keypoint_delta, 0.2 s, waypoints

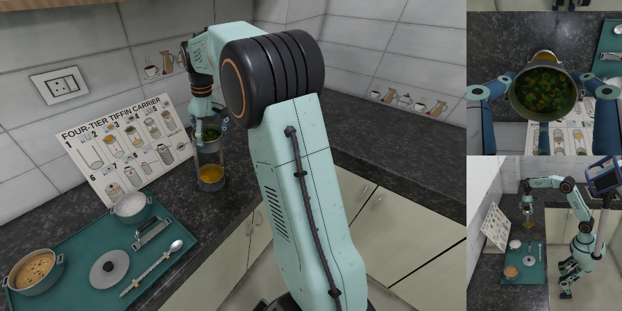R -89 414 571, 1 100 1, -95 1 -31, 98, tips 0 -58 147, 49 27 147, -50 28 147. Base. Camera 656, 0 67 75, 100 0 0

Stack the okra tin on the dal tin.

R500528500486500495514500505t500524498i472483495m530482495 B500500500
